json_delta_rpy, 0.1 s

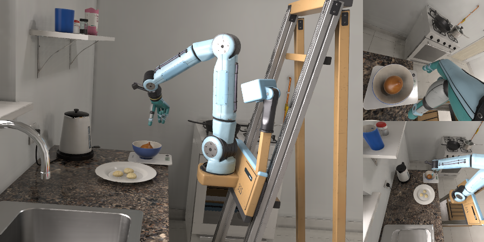R 506 -311 214, 2 3 -100, -46 -89 -4, 96, tips 15 -12 123, 24 104 125, 6 106 126, -10 40 66, -21 39 60. Camera 487 1487 600, -6 -98 -20, -99 4 9

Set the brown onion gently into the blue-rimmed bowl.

{"done": true}
